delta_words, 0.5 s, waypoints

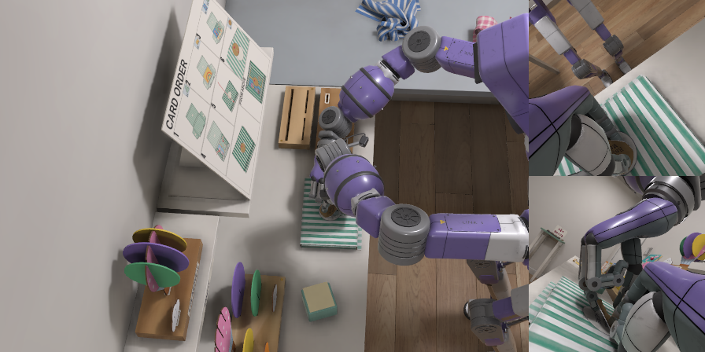R 14 1567 894, -17 76 -62, -20 -65 -74, 0, tips 22 44 80, 17 50 125, 6 44 74, -10 40 66. L 31 1553 872, -50 86 6, -86 -50 10, 7, tips 15 -31 124, 15 -62 125, 6 -44 74, -10 -40 66. Base. Camera 1596, -7 84 53, 100 9 0

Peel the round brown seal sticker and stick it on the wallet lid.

R left 2 down 7 away 1 tipaway 0t500500500i501494498m500500500r500500500 L right 2 up 1 near 3 open 1t500500500i499499501m500500500r500500500 B500500500
